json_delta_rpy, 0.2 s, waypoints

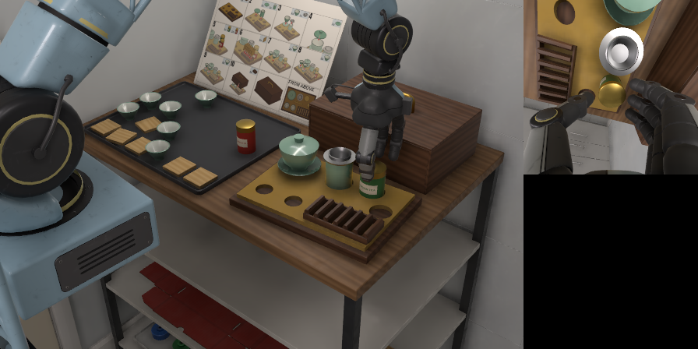R 725 -59 110, 5 2 -100, 92 39 6, 59, tips 0 -42 176, 30 40 178, 0 40 178, -30 39 178. Base. Camera -198 -745 838, 56 62 -56, 73 -68 -3

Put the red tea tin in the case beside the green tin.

{"arm": {"position": {"x": 0.1, "y": 0.1, "z": 7.8}, "rotation": {"roll": 0.0, "pitch": 0.2, "yaw": 0.0}, "thumb": {"thumb_x": 0.0, "thumb_y": -1.2, "thumb_z": 0.0}, "index": {"index_x": 0.0, "index_y": -0.6, "index_z": -0.1}, "middle": {"middle_x": 0.0, "middle_y": 0.1, "middle_z": -0.1}, "ring": {"ring_x": 0.0, "ring_y": 0.4, "ring_z": 0.1}}, "base": {"forward": 0.3, "left": 0.0, "turn_left": 0.0}}
